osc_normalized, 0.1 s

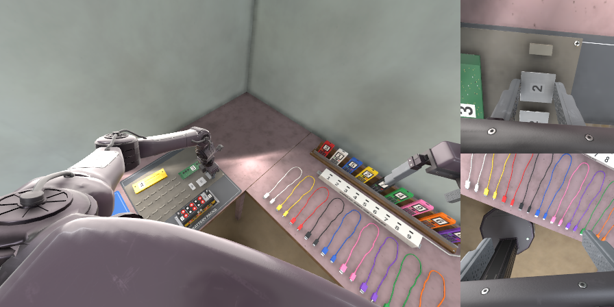R 418 -325 1256, 0 0 -100, 0 -100 0, 110. L 488 272 825, 0 1 -100, -47 -88 -1, 40. Base. Head 20 54. Camera 124 25 1609, 54 20 -82, 34 -94 0

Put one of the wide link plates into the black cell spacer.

[0.002, -0.001, -0.001, 0.000, 0.000, 0.000, -1.00, -0.043, -0.008, 0.094, -0.002, 0.007, 0.000, 0.40, 0.000, 0.000, 0.000, 0.000, 0.000]
